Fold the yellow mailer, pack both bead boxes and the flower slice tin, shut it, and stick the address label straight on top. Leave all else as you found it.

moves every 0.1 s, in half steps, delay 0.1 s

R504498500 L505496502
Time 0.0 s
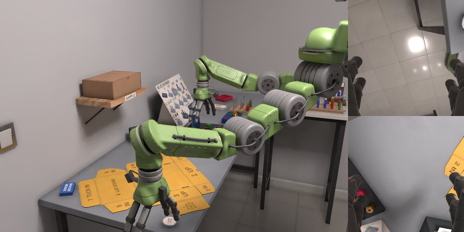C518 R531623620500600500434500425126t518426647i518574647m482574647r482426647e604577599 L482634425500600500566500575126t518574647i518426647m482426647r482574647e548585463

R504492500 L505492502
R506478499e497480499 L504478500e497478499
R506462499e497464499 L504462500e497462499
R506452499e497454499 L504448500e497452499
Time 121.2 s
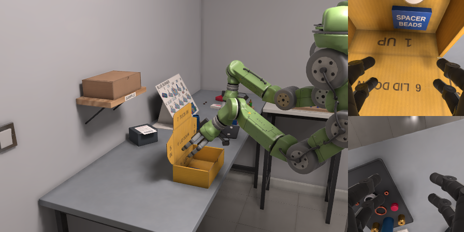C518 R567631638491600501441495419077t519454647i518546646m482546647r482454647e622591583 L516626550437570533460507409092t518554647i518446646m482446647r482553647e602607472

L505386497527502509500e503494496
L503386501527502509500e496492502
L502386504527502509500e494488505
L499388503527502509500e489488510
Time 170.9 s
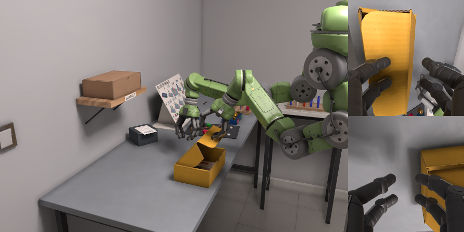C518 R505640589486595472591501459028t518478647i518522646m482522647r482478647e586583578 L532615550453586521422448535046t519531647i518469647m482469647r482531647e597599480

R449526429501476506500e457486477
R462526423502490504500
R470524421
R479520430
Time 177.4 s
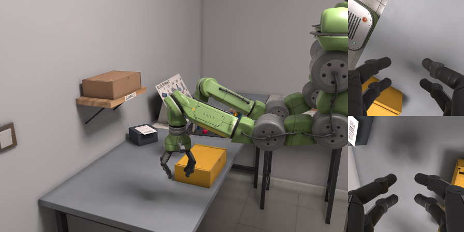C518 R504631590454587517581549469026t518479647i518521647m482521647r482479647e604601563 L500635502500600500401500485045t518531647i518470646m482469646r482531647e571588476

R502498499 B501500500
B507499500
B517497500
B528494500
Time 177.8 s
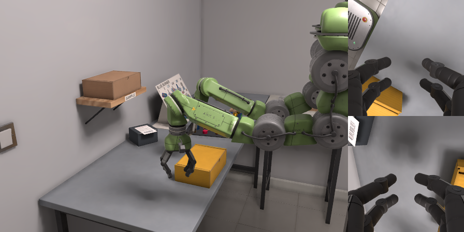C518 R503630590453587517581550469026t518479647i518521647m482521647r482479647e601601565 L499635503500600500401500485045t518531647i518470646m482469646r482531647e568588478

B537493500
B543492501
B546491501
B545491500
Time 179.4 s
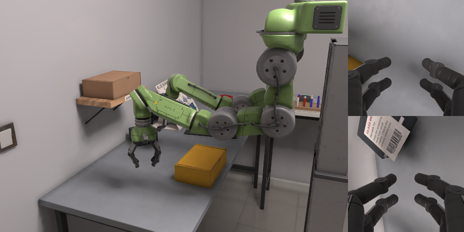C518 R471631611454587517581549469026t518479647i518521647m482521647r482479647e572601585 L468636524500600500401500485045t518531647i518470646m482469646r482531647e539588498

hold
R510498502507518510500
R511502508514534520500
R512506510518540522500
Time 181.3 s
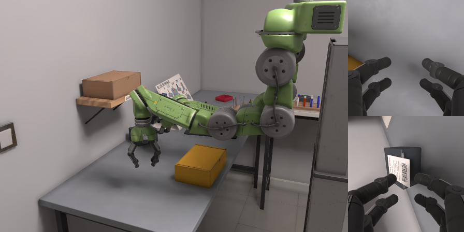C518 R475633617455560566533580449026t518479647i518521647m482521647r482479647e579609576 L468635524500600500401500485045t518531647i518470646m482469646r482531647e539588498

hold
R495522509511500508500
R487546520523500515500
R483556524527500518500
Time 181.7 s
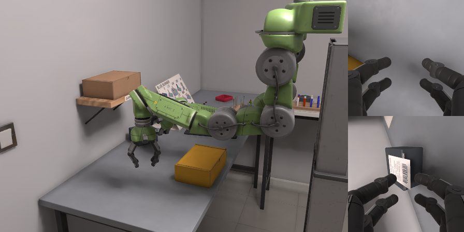C518 R474637619453552571528585456026t518479647i518521647m482521647r482479647e580611576 L468635524500600500401500485045t518531647i518470646m482469646r482531647e539588498

R482552522524500517500
R483534524517498512500
R482516527
R484506530
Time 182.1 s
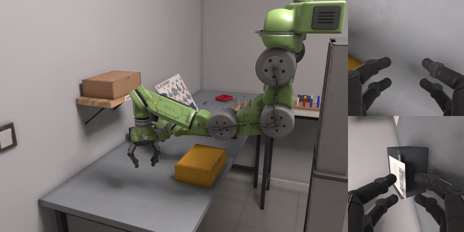C518 R469645625449539576521592467026t518479647i518521647m482521647r482479647e578612576 L468636524500600500401500485045t518531647i518470646m482469646r482531647e539588498

R485504528
R491500518
hold
hold
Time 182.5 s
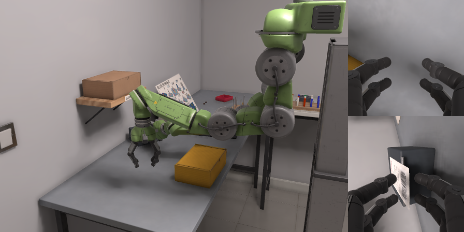C518 R466645629448539576521592467026t518479647i518521647m482521647r482479647e576611578 L468635524500600500401500485045t518531647i518470646m482469646r482531647e539588498

hold
Rt500505500i500495500m500494500r500506500
hold
R501500502t500505500i500495500m500494500r500506500
Rt500505500i500495500m500494500r500506500
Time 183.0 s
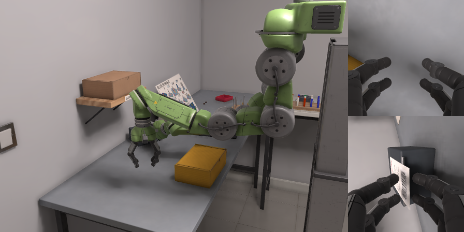C518 R466646629448539576521592467017t518484647i518517647m482516647r482484647e576611578 L468635524500600500401500485045t518531647i518470646m482469646r482531647e539588498

Rt500505500i500495500m500494500r500506500
Rt500505500i500495500m500494500r500506500
Rt500505500i500495500m500494500r500506500
Rt500505500i500495500m500494500r500506500
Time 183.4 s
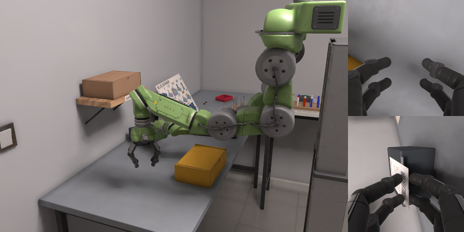C518 R466646629448539576521592467006t518490647i518511647m482509647r482491647e575611578 L468635524500600500401500485045t518531647i518470646m482469646r482531647e539588498

Rt500505500i500495500m500495499r500505499
Rt500505500i500495500m500498499r500502499
Rt500503498i500494497m500492496r500508496
Rt500509495i500486493m500483492r500517492
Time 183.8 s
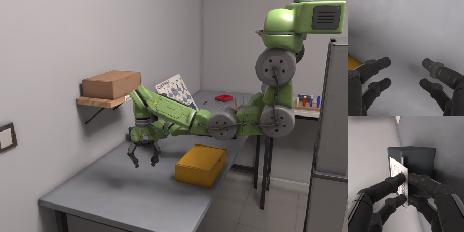C518 R466646629448539576521592467000t518493647i518508647m482507647r482493647e575611578 L468635524500600500401500485045t518531647i518470646m482469646r482531647e539588498

R501498502t500515491i500478487m500475486r500525486
Rt500516491i500478487m500475486r500525486
Rt500515492i500479488
R503500501
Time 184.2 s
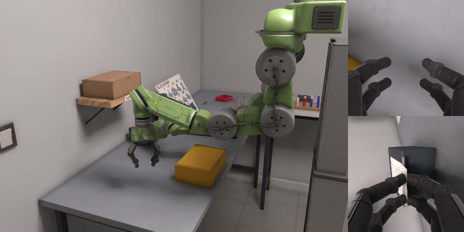C518 R466645629448539576521592467000t518495646i518506646m482506646r482495646e575611578 L468635524500600500401500485045t518531647i518470646m482469646r482531647e539588498

hold
R501500502
hold
hold
R501496502
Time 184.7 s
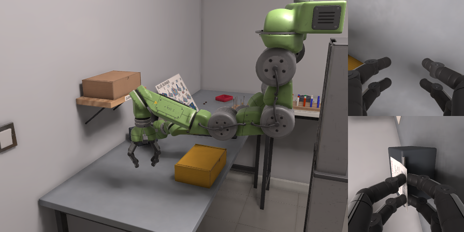C518 R466645629448539576521592467000t518495646i518506646m482506646r482495646e575610578 L468635524500600500401500485045t518531647i518470646m482469646r482531647e539588498

R504490498
R506484495
R507480492
R510476488
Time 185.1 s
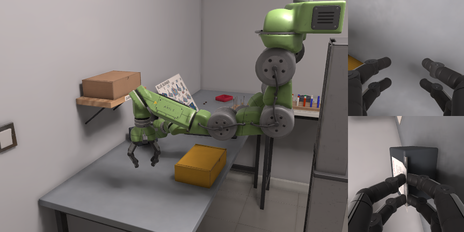C518 R466644629449539576521592467000t518495645i518506645m482505646r482495646e576611578 L468636524500600500401500485045t518531647i518470646m482469646r482531647e539588498

R510472488497502499500
R510470488
R510466488
R510468488499500498500
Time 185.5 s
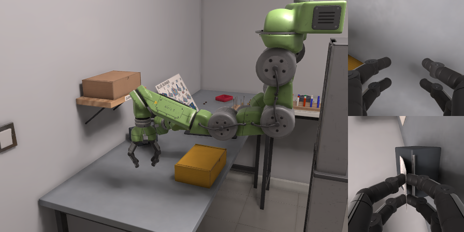C518 R468638626449541576522591466000t518495645i518505645m482505646r482495646e578611577 L468635524500600500401500485045t518531647i518470646m482469646r482531647e539588498

R509464487
R512466488
R513466487497500499500
R510470488
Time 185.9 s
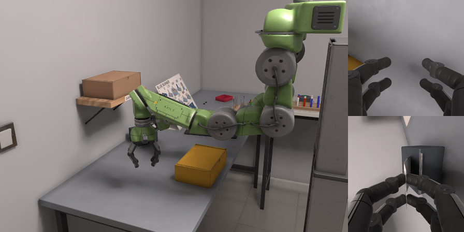C518 R470631623449542576522591465000t518495645i518505645m482505646r482495646e579610576 L468636524500600500401500485045t518531647i518470646m482469646r482531647e539588498

hold
hold
hold
hold
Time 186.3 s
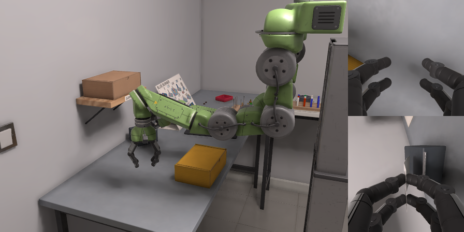C518 R471628622450542575523591464000t518495646i518505645m482505646r482495646e579610576 L468635524500600500401500485045t518531647i518470646m482469646r482531647e539588498

R519478466507490501500 L494498452500488500500
R537458430512480501500 L485498402500476500500
R545462411512474496500 L482496382501472502500
R547476405510472493500 L483496390501474502500
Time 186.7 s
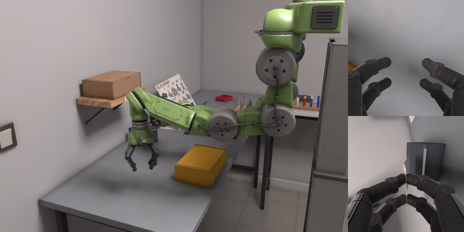C518 R475623613442539572526592471000t518495646i518505645m482505646r482495646e589612573 L465635511500600500403500474045t518531647i518470646m482469646r482531647e539589492

R546494408509472491500 L490498434498484501500
R544506409507472488500 L496500479
R545512411506472486500
R541512417505474488500 L503498505500500500500
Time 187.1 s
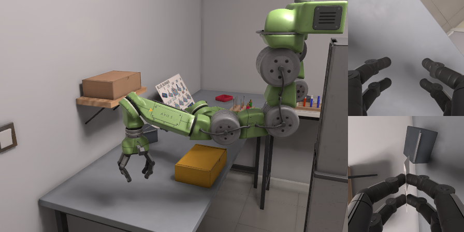C518 R484622592432540561538591484000t518495646i518505645m482505646r482495646e601614573 L463635498500600500406500465045t518531647i518470646m482469646r482531647e538588490

R528506448503484492500
R513500480501494497500
hold
hold
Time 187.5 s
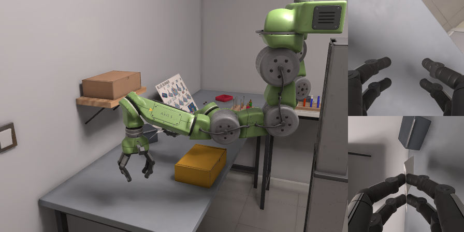C518 R489623582428542555544589489000t518495645i518505645m482505646r482495646e605614573 L463635499500600501407500464045t518531647i518470646m482469646r482531647e538588490

hold
hold
L505496502
L505496502
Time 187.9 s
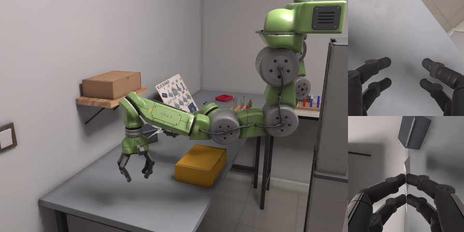C518 R488623583428542555544589489000t518495646i518505645m482505646r482495646e605614573 L463635499500600500407500464045t518531647i518470646m482469646r482531647e538588490

hold
hold
hold
B496500497
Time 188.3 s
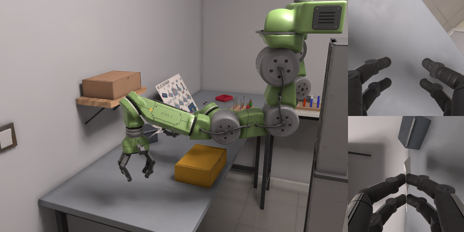C518 R488623582428542555544589489000t518495646i518505645m482505646r482495646e605614573 L463635499500600500407500464045t518531647i518470646m482469646r482531647e538588490

B484500490
B469501481
B455502473
B449503469
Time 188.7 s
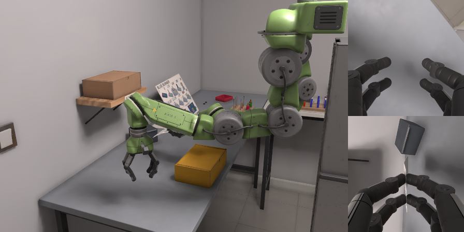C518 R501624584431543559544589487000t518495646i518505645m482505646r482495646e619614568 L471636502501600500405501469045t518531647i518470646m482469646r482531647e548588488

B449503470
B456502474
B468501481
B485500490
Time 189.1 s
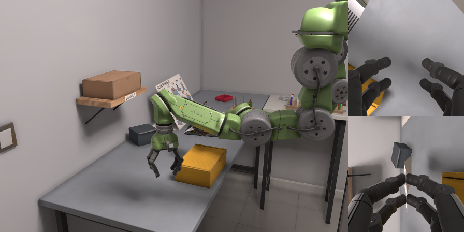C518 R527622582435541564541590484000t518495646i518505645m482505646r482495646e639614559 L491634503499600501403499477045t518531647i518470646m482469646r482531647e562588485

hold
hold
hold
hold
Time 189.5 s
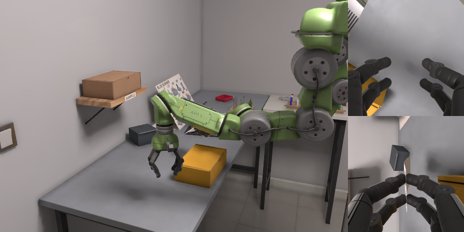C518 R524624585436543564542589483000t518495646i518505645m482505646r482495646e639614559 L488636505500600500403500477045t518531647i518470646m482469646r482531647e562588485

hold
hold
hold
hold
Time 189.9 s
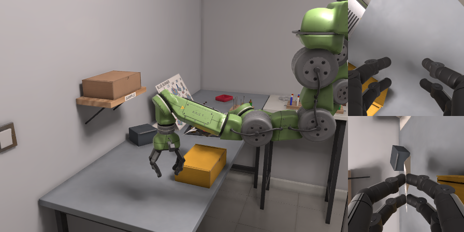C518 R526623583436542564542589484000t518495646i518505645m482505646r482495646e640614559 L490635504500600501403500477045t518531647i518470646m482469646r482531647e563588485

hold
R510500462496488506500 L514506529513480496500t500498500i500501500m500501500r500498500
R525496420491476513500 L531510554529462490500t500492500i500507500m500507500r500492500
R533492405491472518500 L539504561534456488500t500488500i500512500m500512500r500488500
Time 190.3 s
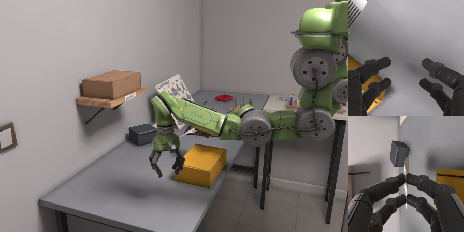C518 R527623575429541557539590484000t518495646i518505645m482505646r482495646e645615559 L492637510503599511407506464042t518529647i518471646m482470646r482529647e564588485

R532492406491472518500 L539498561533456481500t500488500i500512500m500512500r500488500
R530504407492472515500 L533494562534458474500t500494500i500511500m500511500r500493500
R526514418493476512500 L525492559531462469500t500495500i500505500m500505500r500494500
R515514450495486507500 L520488555528466462500t500499500i500501500m500502500r500498500
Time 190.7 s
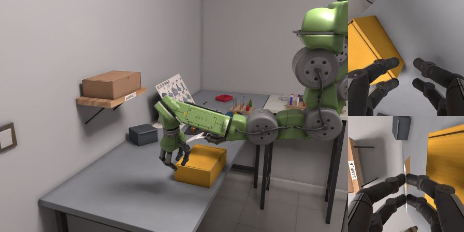C518 R533624555415535540532594486000t518495646i518505645m482505646r482495646e654615563 L499636524513593536425532442017t518518647i518484647m482483647r482518647e565586484

L521482552528470457500t500493498i500507497m500508497r500490497
L528476547524474454500t500498500i500502500m500502500r500498500
L531476540520478454500t500495498i500507498m500506498r500493497
L523482524512488470500t500501501i500498501m500498501r500502501
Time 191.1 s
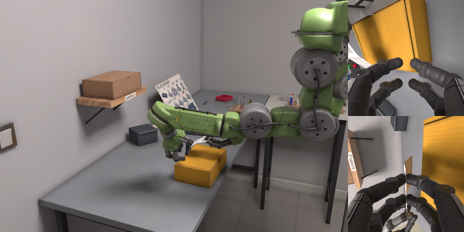C518 R533625553414535538531594485000t518495646i518505645m482505646r482495646e655616564 L505631535532577555454563438009t518513646i518488646m482487646r482512646e560580484

R504498500 L511492508505496488500i500498501r500502501
hold
hold
hold
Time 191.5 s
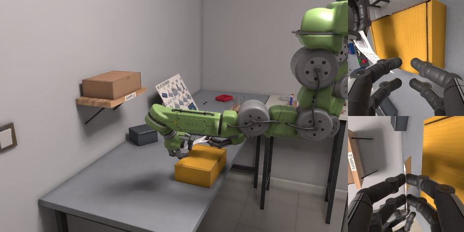C518 R533624553414535538531594485000t518495646i518505645m482505646r482495646e655615564 L506630536535574557459567439012t518514647i518486646m482486646r482514647e559579484

hold
L502500499
hold
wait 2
R503514501499500498500 L506502508
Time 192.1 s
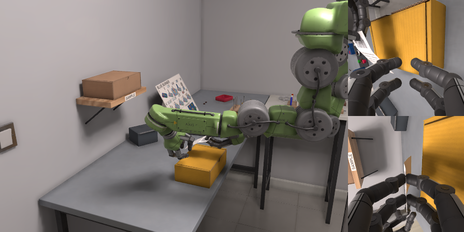C518 R533624553414535538531594485000t518495646i518505645m482505646r482495646e655615564 L506630536535574557458567439012t518514647i518486646m482486646r482514647e559579484

R503528501497500495500 L510504515
R503534501496500493500 L510504520
R504534500496500493500 L511504522
R504532500495500489500 L511504522
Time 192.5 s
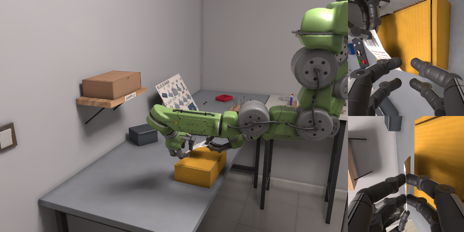C518 R534632553416539537536592483000t518495646i518505645m482505646r482495646e655616564 L507631540535574557458567439012t518514647i518486646m482486646r482514647e560580485

R504526498492500484500 L510504520
R504520498490500480500 L510504520
R504518500489500478500 L512506519
R502516499489500478500 L512504519
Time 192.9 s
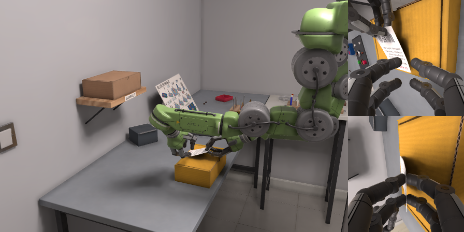C518 R534637553422553534547585477000t518495646i518505645m482505646r482495646e653615562 L509633544535574557458567439012t518514647i518486646m482486646r482514647e561581487

R502514499492500479500 L510504520
R503508501496500487500 L510504520
R503502501497500495500 L512506523
L520508535
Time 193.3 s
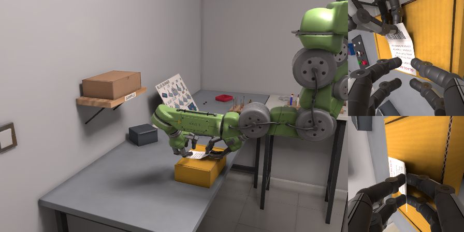C518 R534640553428562531556579474000t518495645i518505645m482505646r482495646e650615561 L511634549535574557458567439012t518514647i518486646m482486646r482514647e562582488

L528512548
L533514553
L531516549
L520518532
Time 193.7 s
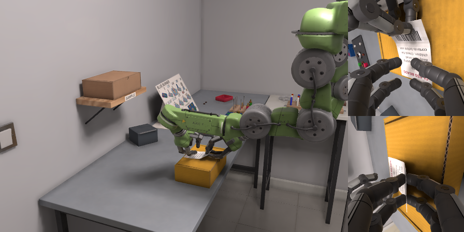C518 R534640553428562531556579474000t518495646i518505645m482505646r482495646e650614561 L517637559535574557458567438012t518514647i518486646m482486646r482514647e565585491

L509522513
Ri500481490 L503522501
L502520499
L504514498
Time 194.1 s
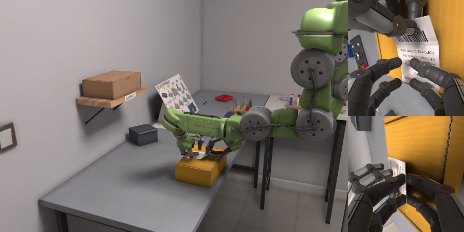C518 R534640553428562531556579474000t518495646i518506645m482505646r482495646e650614561 L518642561535574557458567439009t518511645i518486646m482486646r482512646e565587492

Lt500505501
Lt500506502r500504501
L504508500t501507502r500505501
Rt500511494i500485492m500482490r500519490 Lt501508503r500506501
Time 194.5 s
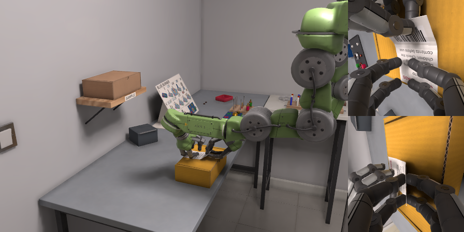C518 R534640553428562532556579474000t518495645i518506645m482505646r482495646e650614561 L518642561534574557458567438008t518510645i518486646m482486646r482511645e565587492

Rt500504498i500495498m500494497r500507497 Lt500509503r500507502
R500494500501500502500t500499500i500501500m500501500r500499500 Lt500510503r500508502
R500492500502500504500t500499500i500501500m500501500r500499500 L504508500500502500500t500510504r500509503
R501494502502500504500t500498500i500501500m500502500r500498500 Lt500511504
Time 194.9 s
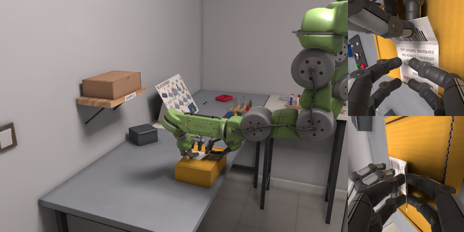C518 R534639553427561532555579474000t518493646i518508646m482508647r482493647e650615561 L518642561534575557458567439009t519511645i518486646m482486646r482512645e565587492

R501494502t500498500i500502500r500497500 Lt500511504r500509503
R500494500502500504500t500494500i500505500m500506499r500493500 Lt500511504
R500494500t500489500i500512500m500512498r500488500 Lt500511504r500509502
R500494500t500484500i500516500m500518497r500484500 Lt500512504
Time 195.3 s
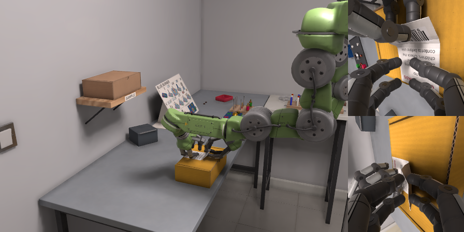C518 R533638553426559533553581475010t518487646i518513646m482516648r482488647e650615561 L518642561534575557457567439010t519513646i518486646m482486646r482513646e565587492

R500494500499500503500t500482501i500519501m500522497r500481500 Lr500509502
R500494500500500504500i500515501m500519497 Lr500509502
R502494499t500493500i500509500m500514497r500491500 Lt499512504
R504494498501498502500t500497500 Lt499512503
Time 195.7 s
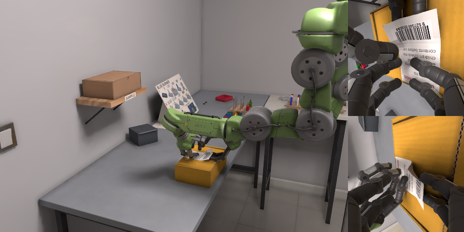C518 R532637554425557533551582475046t518469647i518531647m482537645r482470647e650615561 L518642561535575557458567439011t519513646i518486646m482486646r482513646e565587492

R504496498501498502500m500505499 Lr500510502
R504496498501500502500m500502500 Lt499513503
R504496498501500502500m500501500
R502496499m500498501
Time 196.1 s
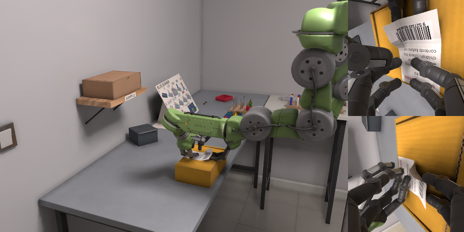C518 R533636554423555534549584476049t518468647i518533647m482540645r482468647e651615561 L518641561534575557457567439013t518515646i518486646m482486646r482515647e565587492

Rm500494502
Rm500493502
Rm500494501
Lr500508502
